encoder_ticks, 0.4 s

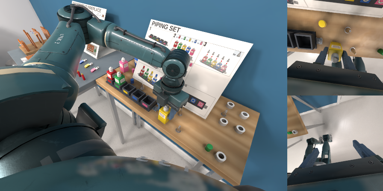R joints 119 80 -82 127 -63 115 -127, 287 -326 242, 0 0 -100, 0 -100 0, 110. L joints 102 51 -108 126 91 -79 66, 360 182 50, 0 0 -100, -13 -99 0, 46. Torso joints 364. Base. Camera 90 54 434, 52 47 -72, 67 -75 0
3400,2961,1110,3495,1334,3351,606,110,3209,2626,819,3476,3088,1151,2798,46,364,0,0,2048

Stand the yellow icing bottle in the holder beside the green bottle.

3400,2962,1110,3495,1334,3351,606,110,3218,2629,827,3477,3101,1141,2795,35,364,0,0,2048
